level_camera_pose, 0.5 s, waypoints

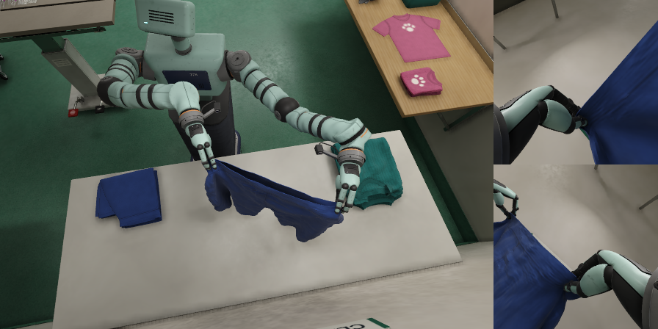R -93 560 224, 26 70 -66, 18 -71 -68, 0, tips 14 31 105, 19 42 105, 3 37 104. L 226 559 109, -15 57 -81, 15 82 55, 0, tips 15 -32 105, 19 -44 106, 4 -37 104. Base. Camera 1147, 0 93 37, 100 0 0
R477640306526570434518429432000t500500500i500500500m500500500 L557640277485557419515582555000t500500500i500500500m500500500 B500500500

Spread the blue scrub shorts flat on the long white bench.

R476640306t505541473i494472482m502489492 Lt503461475i495529482m501511492 B472572342
